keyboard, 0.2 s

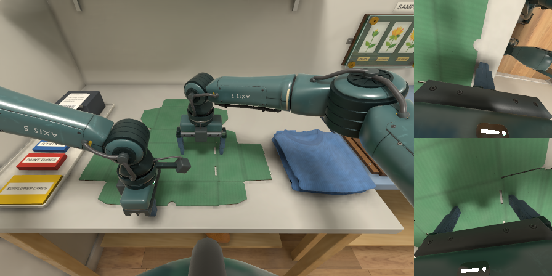R -16 420 414, 0 100 3, 100 0 0, 110. L -130 422 217, 0 100 -6, 1 -6 -100, 0. Base. Head 0 42. Camera 434, 0 67 75, 100 0 0

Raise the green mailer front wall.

R> f2 L> a1 r3 w6
